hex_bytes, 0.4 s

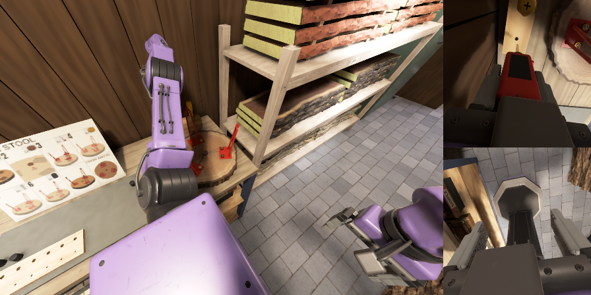R 283 387 46, 0 100 0, 53 0 -85, 94. L -268 401 717, 0 100 -2, 49 -2 -87, 46. Base. Head 58 49. Camera 664, 0 76 66, 100 0 0

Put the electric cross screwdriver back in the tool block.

8008008008008008000008037FB8298057FF7F79DC800800800800800
